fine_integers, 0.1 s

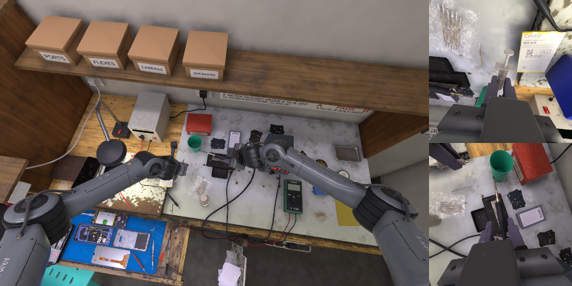R 516 -98 920, 35 32 -88, 90 -39 21, 32. L 514 115 863, 32 -12 -94, 36 93 0, 16. Base. Head -6 66. Camera 219 -6 1748, 41 -4 -91, -10 -99 0
51644,-9833,92014,-24536,-16925,-7435,3200,51361,11534,86286,5068,27491,-931,1589,0,0,0,-1011,11511

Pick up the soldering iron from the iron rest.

51647,-9834,92011,-24541,-16926,-7431,3200,50280,11534,91395,4347,27854,-960,918,22,-7,2,-983,11495
